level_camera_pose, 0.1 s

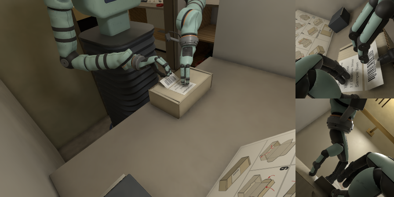R 31 348 553, 64 57 -52, 42 -82 -38, 14, tips 14 23 104, 17 50 105, 3 51 105. L 93 364 536, 0 100 -3, 16 4 99, 30, tips 13 -18 104, 18 -61 105, 4 -61 105. Base. Camera 1286, -8 63 77, 99 12 0
R508587388564557448542418462014t500500500i500500500m500500500 L523591384500600497516504599030t500500500i500500500m500500500 B500500500

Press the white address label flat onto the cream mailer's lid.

R508587388564557448543418462024t499493501i500503501m501503501 L524593384500600497516503599030i501500500m500499501
